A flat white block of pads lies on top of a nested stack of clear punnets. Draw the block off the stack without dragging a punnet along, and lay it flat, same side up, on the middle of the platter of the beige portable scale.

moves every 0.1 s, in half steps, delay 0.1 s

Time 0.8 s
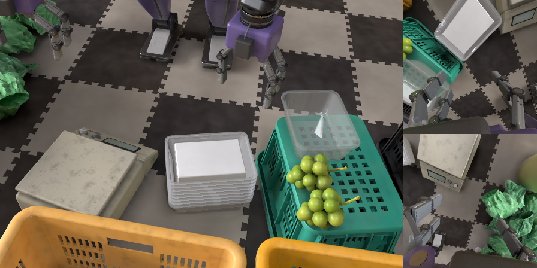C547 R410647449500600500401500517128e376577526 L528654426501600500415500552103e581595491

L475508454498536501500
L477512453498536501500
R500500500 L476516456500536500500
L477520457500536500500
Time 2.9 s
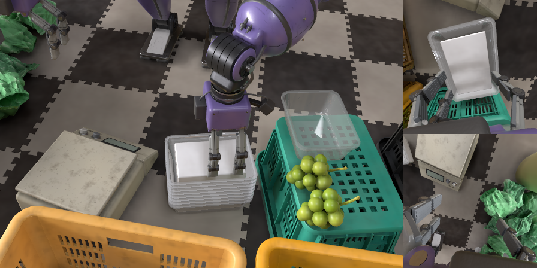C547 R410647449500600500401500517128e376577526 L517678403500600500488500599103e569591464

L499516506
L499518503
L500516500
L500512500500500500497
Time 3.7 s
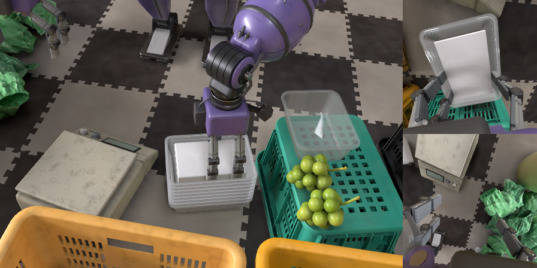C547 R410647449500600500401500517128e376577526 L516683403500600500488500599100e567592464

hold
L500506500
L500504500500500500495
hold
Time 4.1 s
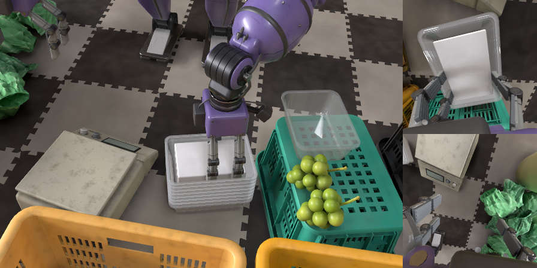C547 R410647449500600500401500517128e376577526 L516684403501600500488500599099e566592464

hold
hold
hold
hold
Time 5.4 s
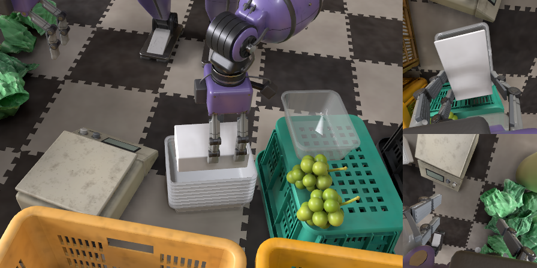C547 R410647449500600500401500517128e376577526 L516668404500600499488501599096e573589464

hold
hold
L500500500
L496500500
L471498500500490500500
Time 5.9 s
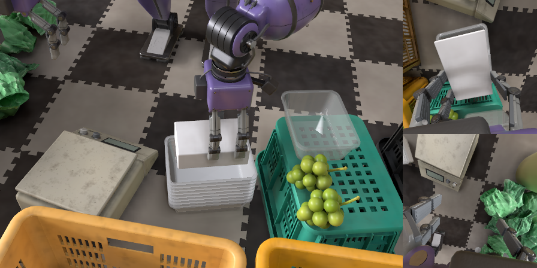C547 R410647449500600500401500517128e376577526 L516666404500600500488500599096e573589463

L442496502500478500500
L420494501500470500500
L407494503500466500500
L401496502500464500500
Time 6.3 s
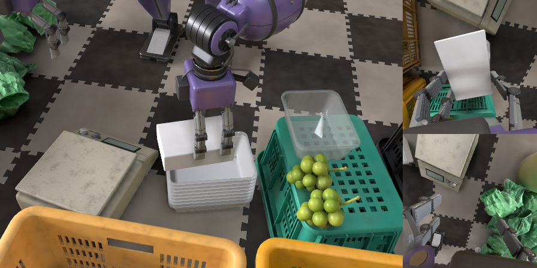C547 R410647449500600500401500517128e376577526 L503665404500600500471500596096e560593462

L402498503500464500500
L402500503498464501500
L402500503498464501500
L402504503500464500500
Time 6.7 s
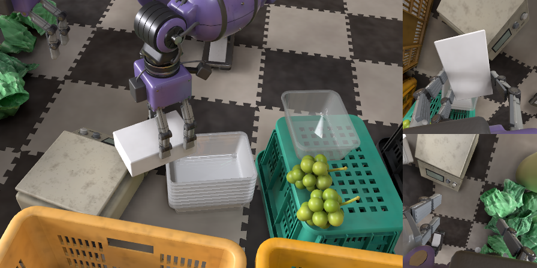C547 R410647449500600500401500517128e376577526 L484665404500600500448500586096e546595461

L403506501500464500500
L404510502498464501500
L404514502498464501500
L407522503499464503500
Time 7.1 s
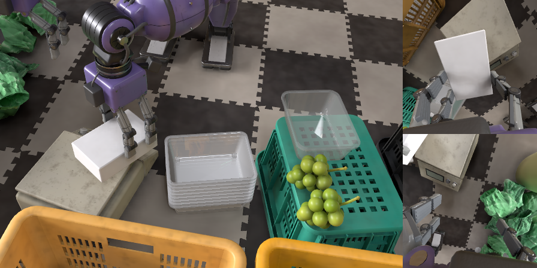C547 R410647449500600500401500517128e376577526 L460667405500600500424500565096e519592459

L410530501499464503500
L427538502498468501500
L446542501498474501500
L469542501498482501500
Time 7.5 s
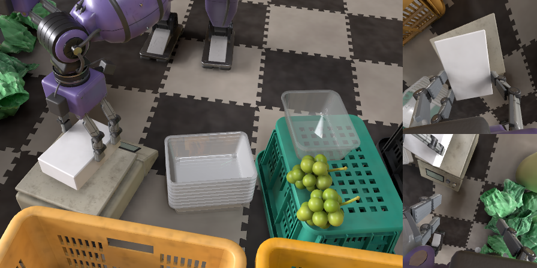C547 R410647449500600500401500517128e376577526 L442675406500600501410500544096e500583457

L487534499498488501500
L496522498
L499514498
L500508500
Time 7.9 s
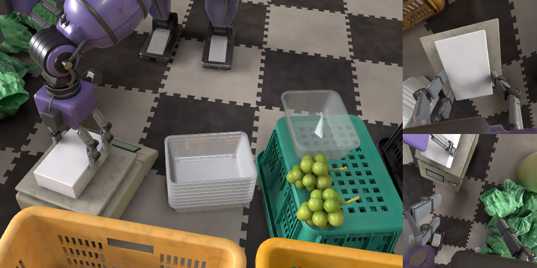C547 R410647449500600500401500517128e376577526 L439681406499600500407499537096e493577454

L502506499500500500500
hold
hold
hold
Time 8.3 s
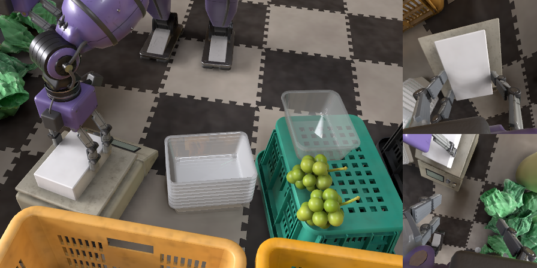C547 R410647449500600500401500517128e376577526 L439682406500600500407500537096e492575454

L500500500500500500532
hold
L500498500
hold
L500498500
L500494500
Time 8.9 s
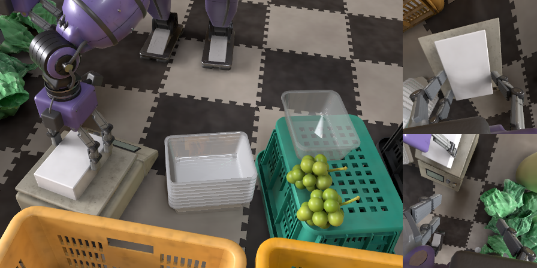C547 R410647449500600500401500517128e376577526 L439682406500600500407500537116e492576454

L500482500
L501464502
L507440507
L513422513
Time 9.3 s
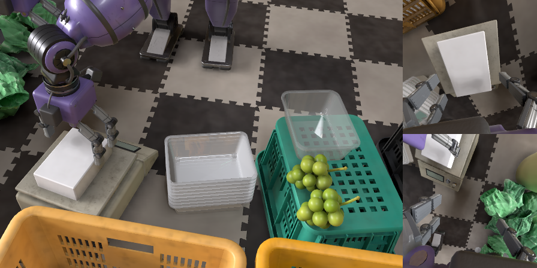C547 R410647449500600500401500517128e376577526 L439675406500600500407500537128e500584458

L524416523
L535418532
L536438534e549530525
L527460528e536518515
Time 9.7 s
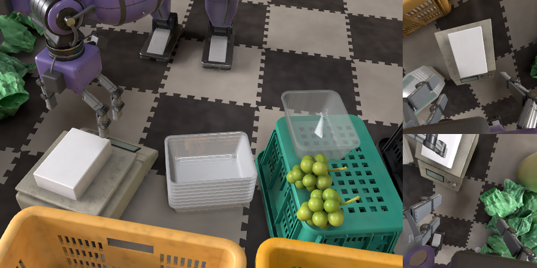C547 R410647449500600500401500517128e376577526 L445657411499600499407499537128e513593465

L515480516
hold
hold
hold
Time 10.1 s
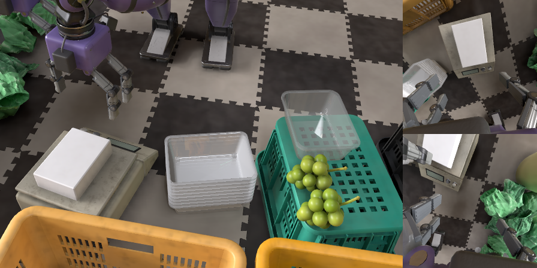C547 R410647449500600500401500517128e376577526 L448654414499600500407500537128e515594466

hold
hold
hold
hold
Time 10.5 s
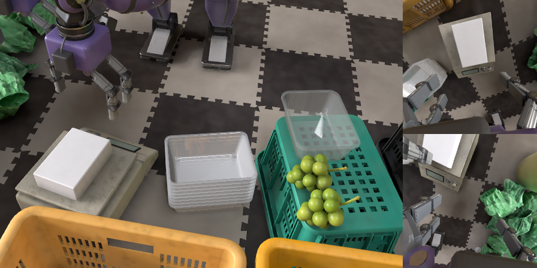C547 R410647449500600500401500517128e376577526 L448654414500600500407500537128e515594466

hold
hold
hold
hold
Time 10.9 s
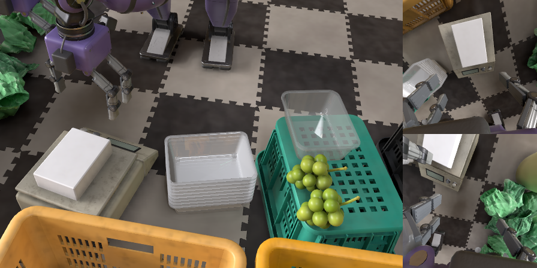C547 R410647449500600500401500517128e376577526 L448654414500600500407500537128e515594466

hold
hold
hold
hold
hold
hold
hold
hold
hold
hold
L499498498
done
